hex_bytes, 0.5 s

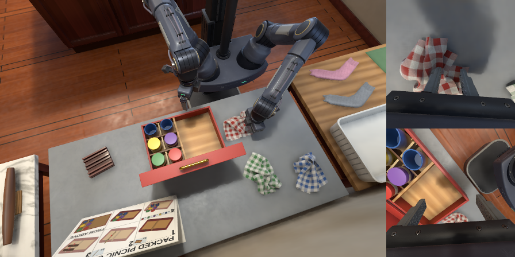R -28 719 439, 1 100 1, 31 -1 95, 100. L 268 908 376, -1 100 4, 26 4 -96, 36. Base. Camera 1730, -2 93 38, 100 2 0

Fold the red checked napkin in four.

8008008008008008001878058648168C17EF8B4AC3800800800
